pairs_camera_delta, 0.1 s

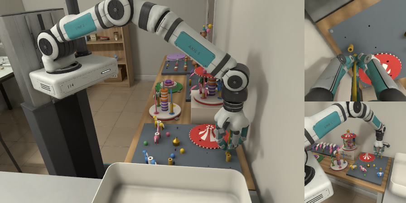R 264 151 740, 7 88 46, -5 -46 89, 10, tips 0 -12 147, 13 -4 147, 8 11 147, -8 11 147, -12 -4 147. Base. Camera 533, -7 -88 -46

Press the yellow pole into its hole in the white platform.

position x=+1 y=+2 z=+1 grip=-10 thumb thumb_x=+0 thumb_y=+6 thumb_z=+0 index index_x=-6 index_y=+2 index_z=+0 middle middle_x=-3 middle_y=-4 middle_z=+0 ring ring_x=+3 ring_y=-5 ring_z=+0 little little_x=+6 little_y=+2 little_z=+0 | base forward=+0 left=+0 turn_left=+0.0
